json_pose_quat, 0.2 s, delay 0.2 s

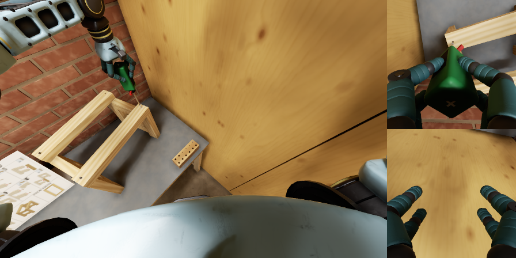R 443 -61 1558, 35 -28 -90, 64 77 1, 78, tips 19 -47 131, 19 47 131, -19 47 131, -19 -47 131. L 599 198 1257, 3 -1 -100, -64 77 -3, 16, tips 21 15 128, 19 -17 129, -19 -16 129, -19 17 129. Base. Camera 119 -9 1597, 51 -7 -86, -13 -99 0
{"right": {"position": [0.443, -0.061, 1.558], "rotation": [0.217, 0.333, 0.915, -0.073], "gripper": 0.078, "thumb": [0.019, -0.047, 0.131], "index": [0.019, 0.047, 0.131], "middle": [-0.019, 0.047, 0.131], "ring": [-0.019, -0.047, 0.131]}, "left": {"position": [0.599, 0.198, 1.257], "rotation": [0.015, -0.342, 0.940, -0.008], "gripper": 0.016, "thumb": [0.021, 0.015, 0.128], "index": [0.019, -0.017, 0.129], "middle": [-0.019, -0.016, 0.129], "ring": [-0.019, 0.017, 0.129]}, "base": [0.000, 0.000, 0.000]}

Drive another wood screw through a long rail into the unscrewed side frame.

{"right": {"position": [0.444, -0.061, 1.558], "rotation": [0.216, 0.333, 0.915, -0.073], "gripper": 0.077}, "left": {"position": [0.600, 0.198, 1.247], "rotation": [0.012, -0.342, 0.940, -0.006], "gripper": 0.001, "thumb": [0.019, -0.019, 0.104], "index": [0.019, 0.032, 0.082], "middle": [-0.019, 0.032, 0.082], "ring": [-0.019, -0.033, 0.082]}}
